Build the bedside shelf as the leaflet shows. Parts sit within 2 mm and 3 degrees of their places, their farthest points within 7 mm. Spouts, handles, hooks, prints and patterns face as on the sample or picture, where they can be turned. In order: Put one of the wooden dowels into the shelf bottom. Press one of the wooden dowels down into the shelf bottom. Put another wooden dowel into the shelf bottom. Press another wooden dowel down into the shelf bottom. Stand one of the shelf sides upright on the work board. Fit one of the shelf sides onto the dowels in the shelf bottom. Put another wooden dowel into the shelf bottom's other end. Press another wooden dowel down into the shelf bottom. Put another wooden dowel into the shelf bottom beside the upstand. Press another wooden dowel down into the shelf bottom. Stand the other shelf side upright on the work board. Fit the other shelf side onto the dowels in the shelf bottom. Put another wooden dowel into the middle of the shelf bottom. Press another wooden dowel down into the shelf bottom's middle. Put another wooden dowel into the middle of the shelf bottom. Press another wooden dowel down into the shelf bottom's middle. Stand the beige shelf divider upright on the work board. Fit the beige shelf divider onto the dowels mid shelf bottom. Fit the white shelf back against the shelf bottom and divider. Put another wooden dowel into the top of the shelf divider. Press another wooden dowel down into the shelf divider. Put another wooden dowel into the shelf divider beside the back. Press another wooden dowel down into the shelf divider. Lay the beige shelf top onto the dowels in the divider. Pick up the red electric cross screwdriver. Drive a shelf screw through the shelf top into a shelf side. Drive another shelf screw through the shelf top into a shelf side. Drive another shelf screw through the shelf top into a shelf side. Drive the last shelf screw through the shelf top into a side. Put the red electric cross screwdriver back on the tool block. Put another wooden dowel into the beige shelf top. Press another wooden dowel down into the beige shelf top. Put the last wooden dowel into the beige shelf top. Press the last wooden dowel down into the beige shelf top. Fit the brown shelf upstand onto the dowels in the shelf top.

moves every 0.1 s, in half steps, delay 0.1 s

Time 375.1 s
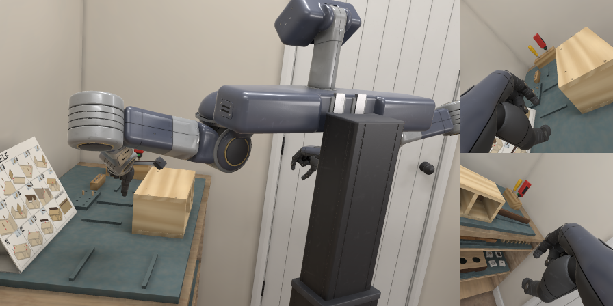C514 R571609622468591528433458561022t515521625i515572625m506544574r490540566l479539559e660539551 L433611549492591541513542410022t515479624i515427625m507457574r490460566l479461559e442542434

R502450498e498448500 L502448498e502446502
R500456498e500456500 L500456498e500456502
R500460498e500462500 L500460498e498462500
R500460498e500462500 L500460498e498462500
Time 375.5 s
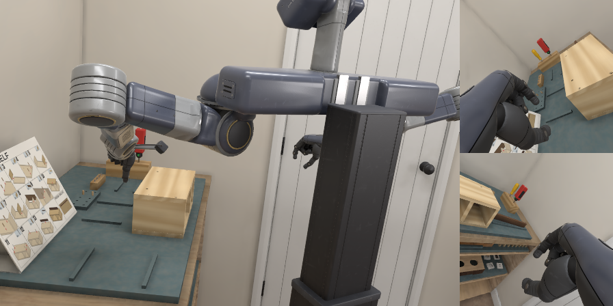C514 R571599622469591528433458561022t515521625i515572625m506544574r490540566l479539559e660528551 L433601549492591541513542410022t515479624i515427625m507457574r490460566l479461559e443531435

R502456498e500456500 L500456498e500458500
R502456496e500458500 L502458498e500460500
R502456496e500460500 L502458498e500458500
R500458498e500460502 L502458498e500460500
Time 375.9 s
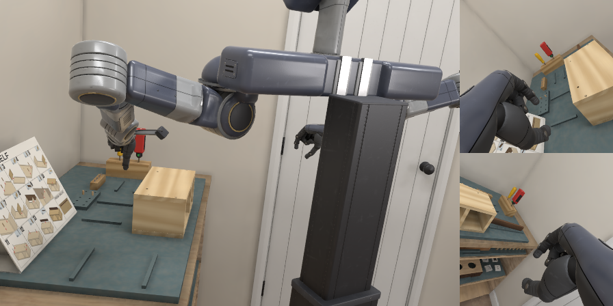C514 R571590622469591528433458561022t515521625i515572625m506544574r490540566l479539559e660519551 L433592549492591541513542410022t515479624i515427625m507457574r490460566l479461559e443522435

R500460498e500460502 L500458498e500460500
R500462498e500462502 L500460498e500462500
R500464498e502466500 L500464498e498466498
R500474498e504478502 L502474496e496480498
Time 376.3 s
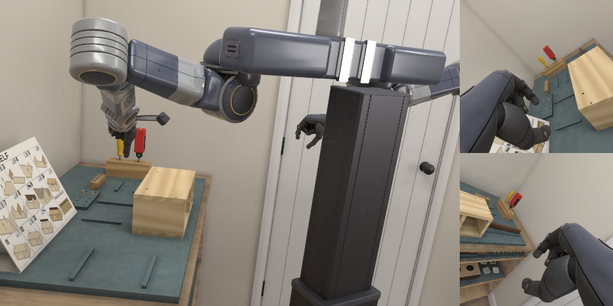C514 R571581622469591528433458561022t515521625i515572625m506544574r490540566l479539559e660510551 L433583549492591541513542410022t515479624i515427625m507457574r490460566l479461559e443513435

R502486498 L502488496e498494496
hold
hold
hold
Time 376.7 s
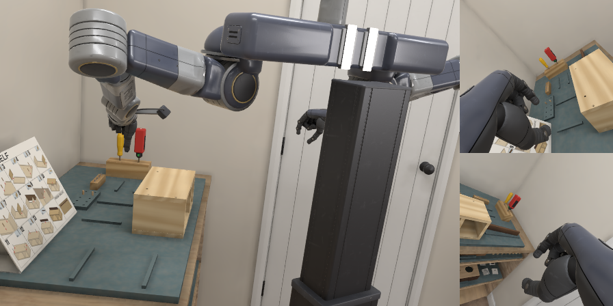C514 R571578622468591528433458561022t515521625i515572625m506544574r490540566l479539559e660507552 L433580549492591541514542410022t515479624i515427625m507457574r490460566l479461559e442511434

hold
B501499501
B503495507
B507488516
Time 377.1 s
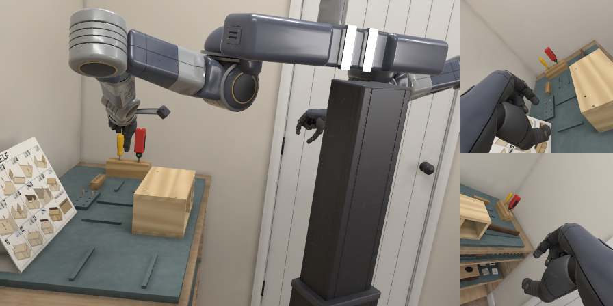C514 R570578623468591528433458561022t515521625i515572625m506544574r490540566l479539559e660507552 L433579549492591541514542410022t515479624i515427625m507457574r490460566l479461559e442511434

B511481525
R506504505500500500500 B516475534
R507504507 B520469543
B524463551
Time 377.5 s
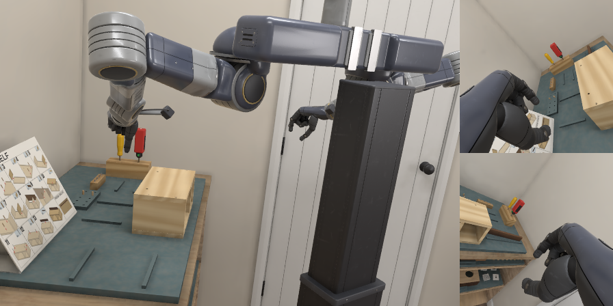C514 R564577632466591526428458554022t515521625i515572625m506544574r490540566l479539559e660508567 L434579547488591541521542412022t515479624i515427625m507457574r490460566l479461559e451511434

B528458557
B531454563
B533451569
B536448574
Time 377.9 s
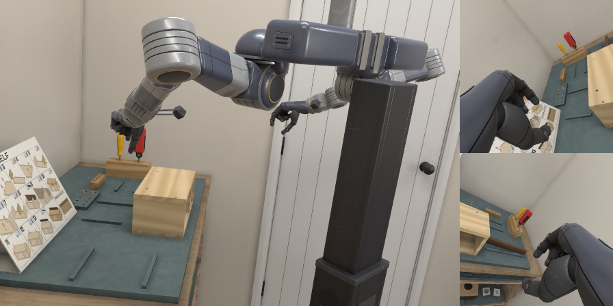C514 R549577652462591519419458541022t515521625i515572625m506544574r490540566l479539559e655507603 L436579545481591538537542417022t515479624i515427625m507457574r490460566l479461559e471511436

B538445577
B539444579
B539443580
B540443581
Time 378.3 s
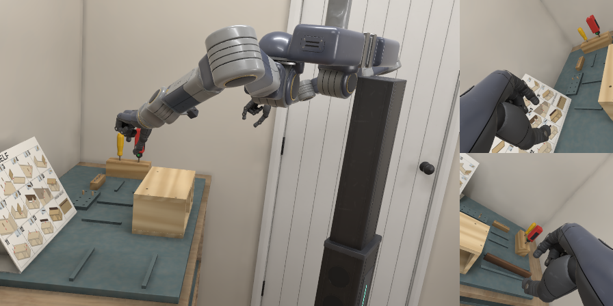C514 R523578674459591509412458520022t515521625i515572625m506544574r490540566l479539559e638507649 L438579542473591532555542428022t515479624i515427625m507457574r490460566l479461559e498511445

B539443580
B538445577
B536448574
B534451570
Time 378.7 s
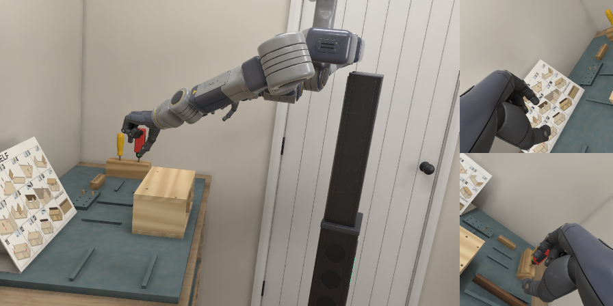C514 R492578689458591499409458499022t515521625i515572625m506544574r490540566l479539559e610507692 L441579541466591525571542443022t515479624i515427625m507457574r490460566l479461559e523511460

B531454565
B528458559
B525462552
B521468544
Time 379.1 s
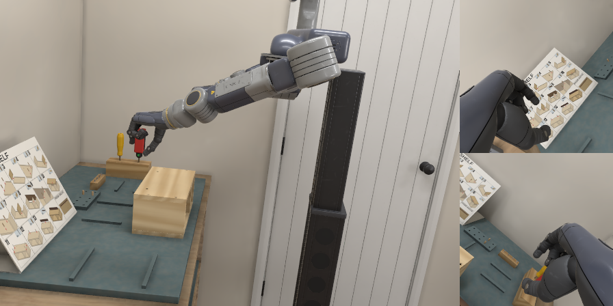C514 R465578694459591491411458481022t515521625i515572625m506544574r490540566l479539559e579507722 L443579540462591518581542458022t515479624i515427625m507457574r490460566l479461559e540511477

B516474535
B512480527
B508487518
B504494509
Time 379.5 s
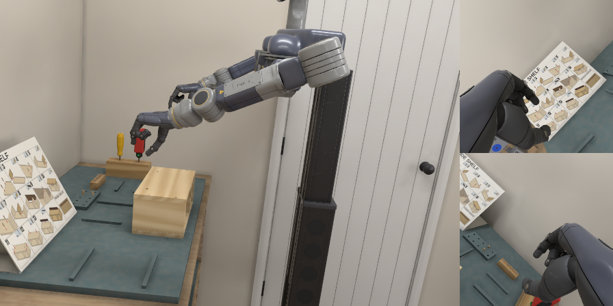C514 R451578695460591487414458473022t515521625i515572625m506544574r490540566l479539559e559507735 L445579540460591514584542466022t515479624i515427625m507457574r490460566l479461559e548511488

hold
hold
hold
hold
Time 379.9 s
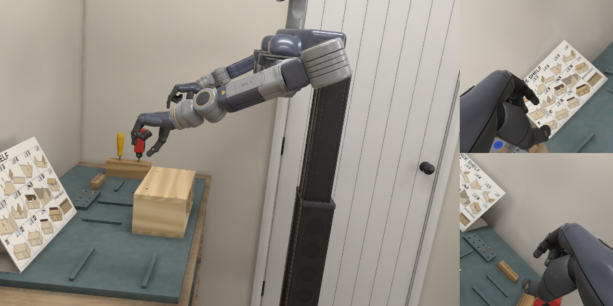C514 R450577694460591487414458472022t515521625i515572625m506544574r490540566l479539559e556507737 L445579538460591513585542467022t515479624i515427625m507457574r490460566l479461559e550511490

hold
hold
hold
hold
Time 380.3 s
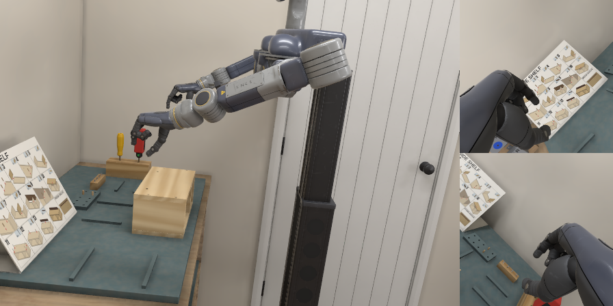C514 R450578695460591487414458472022t515521625i515572625m506544574r490540566l479539559e556507737 L445579539460591513585542467022t515479624i515427625m507457574r490460566l479461559e549511490

hold
Ri500501500
Rt500495501i500507502m500500506r500499502
Rt500484502i501518502m499505525r500497515l501497508
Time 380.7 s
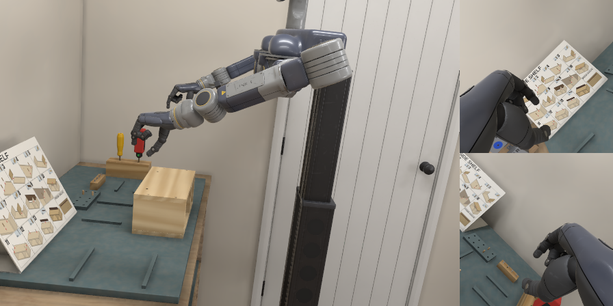C514 R450578695460591487414458472022t515521625i515573625m506544574r490540566l479539559e556507737 L445579539460591514585542467022t515479624i515427625m507457574r490460566l479461559e549511490

Rt500474500i502526500m497529545r497516544l500503531
Rt500473497i506523498m497552542r496547553l496530547
Ri505517497m498555525r496561538l492562535
Rm502532507r500548513l491559513
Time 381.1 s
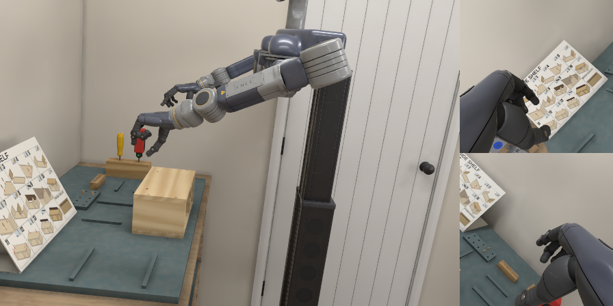C514 R450578695460591487414458472081t515494624i519600626m502580623r487566618l477552601e556507737 L445579539460591513585542467022t515479624i515427625m507457574r490460566l479461559e549511490

Rt500496499m501517500r501526500l497535496
Rr501513498l500512496
hold
Rt500506502i500497501m500497500r500500499l501496502
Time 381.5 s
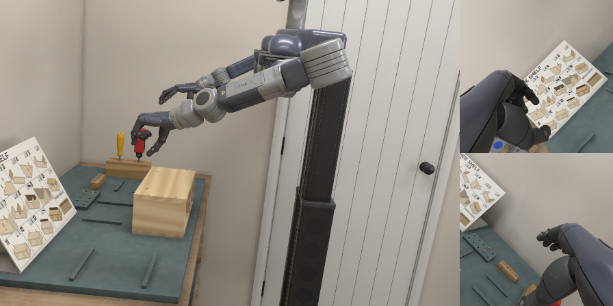C514 R450578695460591487414458472096t515487623i521606624m504605625r487605622l472601604e556507737 L445579539460591513585542467022t515479624i515427625m507457574r490460566l479461559e549511490

R500500502500502500500t500510501i500489501m500487500r500489500l500494503
R498502504498506498500t500509501i500489501r500488500l500494503
R493506509496514498500i500494500m500495500r500495500l500496502
R488510515496522496500t500505500i500496500m500497500r500496500l500499501
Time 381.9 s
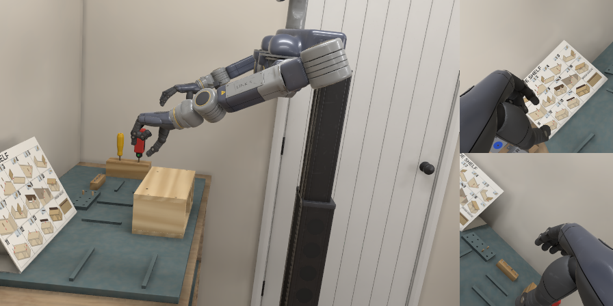C514 R449578695460591487412459475082t515497624i521595625m504594625r487595622l472596607e555507737 L445579539460591513585542467022t515479624i515427625m507457574r490460566l479461559e549511490

R482512518497528494500t500507501i500496500m500497500l500499501
R478512522495534493500t500502500i500498500m500498500r500499500
R477514524495536493500t500501500i500499500r500499500
R477514524495536491500
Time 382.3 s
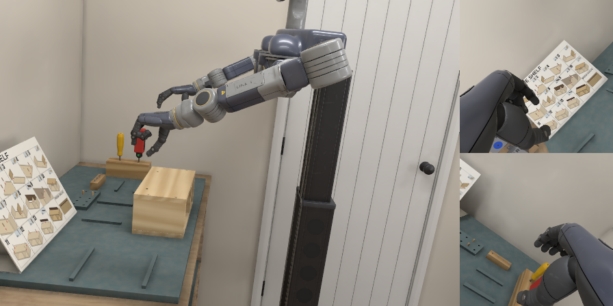C514 R444581700463592493407462497075t515502625i521592625m504592625r488594622l472594607e551511739 L445579539460591513585542467022t515479624i515427625m507457574r490460566l479461559e549511490

R477514524495536491500
R477514524495536493500
R476514522495534493500e451518505
R476514524495534493500e447514503
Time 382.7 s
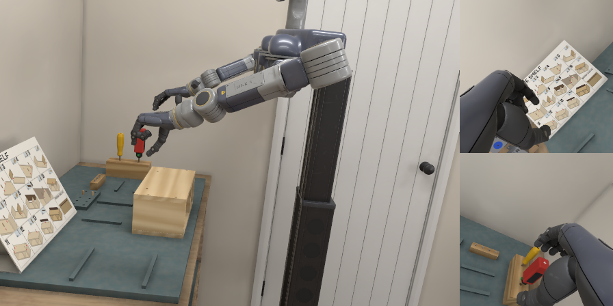C514 R439585705467594498408468524075t515501624i521592625m504592625r488593622l472594607e543516741 L445579539460591513585542467022t515479624i515427625m507457574r490460566l479461559e549511490

R476514524495536491500e447514503
R476516524495536491500e446514501
R476516524495536493500e442512496
R477514524495536493500e446514495
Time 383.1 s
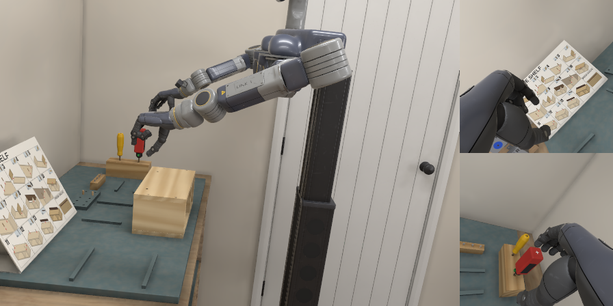C514 R433589711473596502416476549075t515501624i521592625m504592625r488593622l472594607e531519741 L445579539460591513585542467022t515479624i515427625m507457574r490460566l479461559e549511490

R477514524495534491500e445516490
R476514524495534491500e443512488
R476514524495536493500
R476514524495536493500
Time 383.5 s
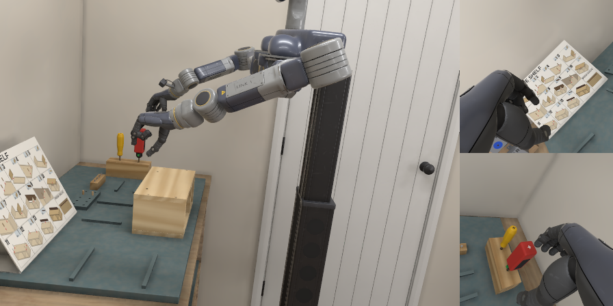C514 R428592716480598504431483571075t515501624i521592625m504592625r488593622l472594607e520522739 L445579539460591513585542467022t515479624i515427625m507457574r490460566l479461559e549511490

R477516524495534491500
R477514526495534491500
R475514526495536493500e448512479
R475514526495536493500e446510474
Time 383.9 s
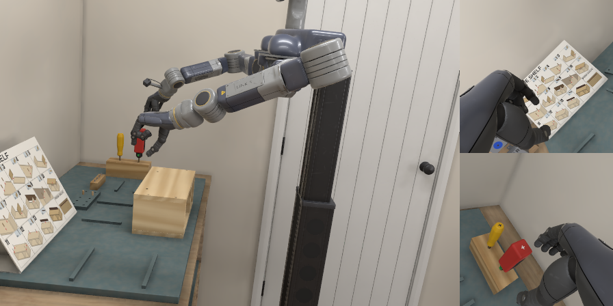C514 R422596722487599504452490587075t515501625i521592625m504592625r488593622l472594607e509526736 L445579539460591513585542467022t515479624i515427625m507457574r490460566l479461559e549511490

R475514526495534491500
R475516526495534491500
R477516526495536493500
R477514526495536493500
